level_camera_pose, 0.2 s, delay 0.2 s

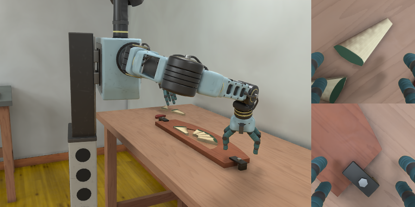R 320 376 996, 12 94 31, 94 -1 -35, 87, tips 19 -52 131, 19 51 131, -19 52 131, -19 -51 131. L 109 377 1733, 31 95 -4, -15 1 -99, 97, tips 19 57 131, 19 -56 131, -19 -57 131, -19 56 131. Base. Camera 453, 1 22 97, 100 -3 0
R580594499512594531594499465087t500500500i500500500m500500500r500500500 L527594683531595496485501401097t500500500i500500500m500500500r500500500 B500500500

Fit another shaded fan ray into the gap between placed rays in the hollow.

L522598705533594491473501404097t500500501
